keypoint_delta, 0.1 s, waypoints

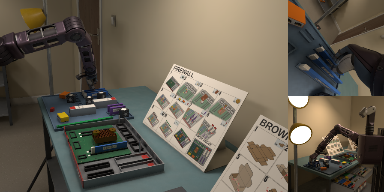R -264 517 1488, 28 95 13, -43 0 90, 12, tips 13 27 105, 20 51 105, 5 51 105, -8 34 56, -18 33 50. Base. Camera 554, 1 34 94, 100 -4 0

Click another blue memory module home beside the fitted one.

R500501500501501497497501505t500500500i500501500m500500500r500500499l500500499 B500500500
